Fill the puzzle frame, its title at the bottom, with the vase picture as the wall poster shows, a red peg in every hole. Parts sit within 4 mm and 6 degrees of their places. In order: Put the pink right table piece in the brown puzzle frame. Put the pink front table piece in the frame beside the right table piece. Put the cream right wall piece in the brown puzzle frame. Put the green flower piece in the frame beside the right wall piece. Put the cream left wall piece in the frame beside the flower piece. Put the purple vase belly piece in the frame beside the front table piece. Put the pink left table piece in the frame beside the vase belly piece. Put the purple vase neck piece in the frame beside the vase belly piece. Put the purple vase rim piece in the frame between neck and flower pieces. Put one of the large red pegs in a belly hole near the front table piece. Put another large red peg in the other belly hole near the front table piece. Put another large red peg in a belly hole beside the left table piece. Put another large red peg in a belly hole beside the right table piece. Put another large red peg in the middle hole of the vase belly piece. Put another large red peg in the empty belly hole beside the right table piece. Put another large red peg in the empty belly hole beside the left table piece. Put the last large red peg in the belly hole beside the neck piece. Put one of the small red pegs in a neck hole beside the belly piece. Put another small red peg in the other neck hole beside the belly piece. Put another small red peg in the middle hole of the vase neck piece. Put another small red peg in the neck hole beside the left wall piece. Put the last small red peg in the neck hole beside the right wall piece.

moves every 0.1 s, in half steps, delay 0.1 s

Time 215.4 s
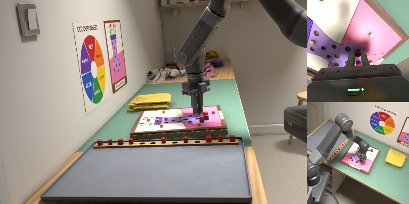C513 R535599598500600500581500558017e568464557

hold
R502500498500500500510
hold
hold
hold
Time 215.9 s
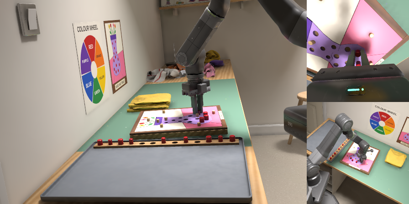C513 R535599598500600500581500558025e568464558

R502494500
R502488500
R502478500
R502466498
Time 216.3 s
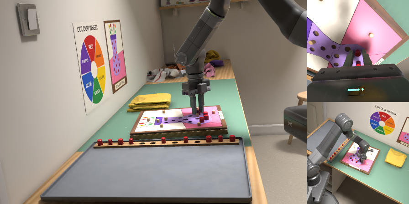C513 R535599598500600500581500558027e568463557

R501454484
R500448457
R502458426
R501480404
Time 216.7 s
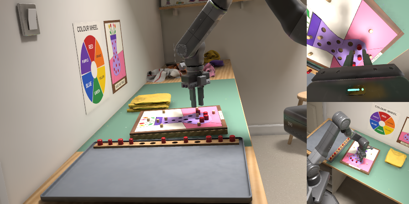C513 R535590594500600500581500558027e572457552

R501494392
R500498390
R500498390
R500500390498498500500
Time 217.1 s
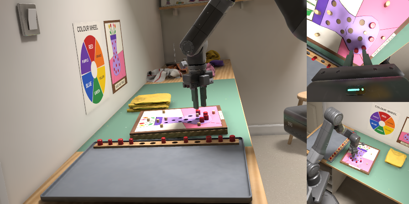C513 R535587572500600500581500558027e574451539

R500500388
R500500390
R501504392
R501512394
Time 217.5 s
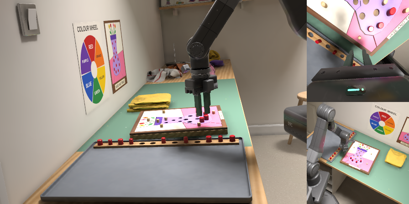C513 R535588549500600500581500559027e575449525

R500524408
R502534436
R499538465
R502536487
